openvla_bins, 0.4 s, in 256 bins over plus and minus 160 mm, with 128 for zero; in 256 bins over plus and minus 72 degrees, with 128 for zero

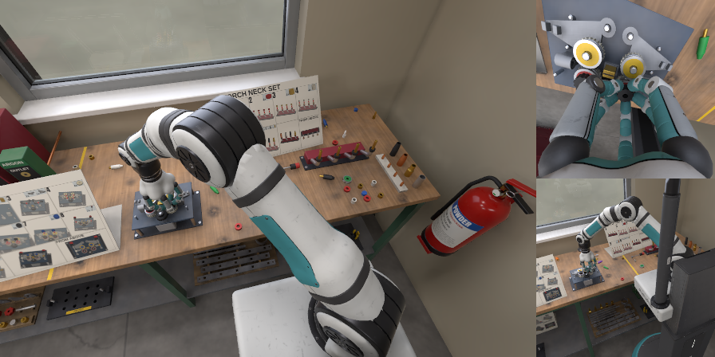R -334 81 849, 0 61 79, 92 32 -24, 22, tips 0 -19 147, 18 -6 147, 11 15 146, -11 16 147, -18 -7 147. Base. Camera 1694, 0 -60 -80

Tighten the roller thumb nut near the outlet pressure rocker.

128 128 127 128 93 81 43 128 125 128 131 127 128 130 130 128 126 130 128 125 127 128 128 128 128
